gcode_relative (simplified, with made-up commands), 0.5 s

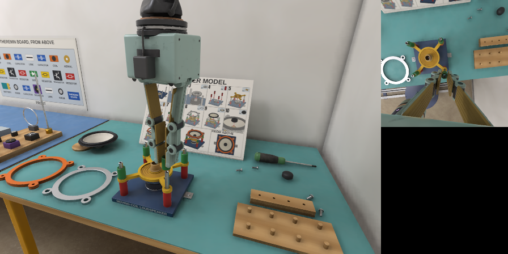R 469 -395 156, 0 0 -100, -26 -97 0, 18. Camera 96 -565 375, 89 27 -36, 30 -95 2

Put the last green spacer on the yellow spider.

G91 G1 X-0.1 Y0.3 Z-19.8 A0.0 B0.0 C0.0 S12.0
